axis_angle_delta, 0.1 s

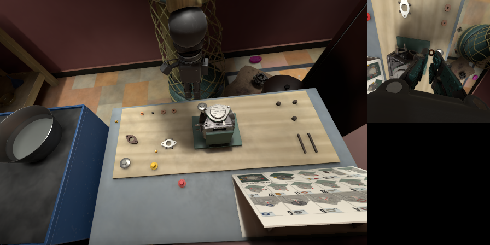R 523 -579 202, 0 0 -100, -60 80 0, 13. Camera 785 -843 670, -39 29 -87, 74 67 -10

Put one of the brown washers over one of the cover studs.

position: 5.0 2.5 0.8; rotation: 0.00 0.00 1.00 12.0; gripper: 1.2
